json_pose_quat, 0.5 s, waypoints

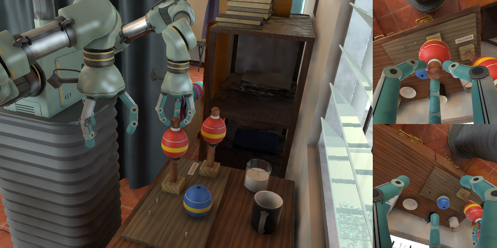R 388 -302 1236, 0 0 -100, 0 100 0, 96, tips 0 -56 146, 48 28 146, -49 28 147. L 469 -41 1162, 0 0 -100, -22 98 0, 33, tips 0 24 146, 21 -12 146, -21 -12 146. Base. Camera 738 -867 1570, -25 87 -44, 95 30 5
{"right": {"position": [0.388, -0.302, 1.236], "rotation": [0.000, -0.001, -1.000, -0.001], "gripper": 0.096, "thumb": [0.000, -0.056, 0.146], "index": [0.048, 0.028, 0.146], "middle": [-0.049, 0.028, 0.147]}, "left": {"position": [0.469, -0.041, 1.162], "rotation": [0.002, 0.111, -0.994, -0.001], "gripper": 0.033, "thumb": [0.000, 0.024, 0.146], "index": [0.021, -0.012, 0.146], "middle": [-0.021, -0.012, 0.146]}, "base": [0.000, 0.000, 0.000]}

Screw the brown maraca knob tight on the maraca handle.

{"right": {"position": [0.389, -0.301, 1.236], "rotation": [0.000, 0.000, -1.000, -0.003], "index": [0.048, 0.027, 0.146], "middle": [-0.049, 0.027, 0.147]}, "left": {"position": [0.470, -0.041, 1.162], "rotation": [0.002, 0.109, -0.994, 0.000], "gripper": 0.008, "thumb": [0.000, 0.017, 0.147], "index": [0.015, -0.009, 0.146], "middle": [-0.015, -0.009, 0.146]}}
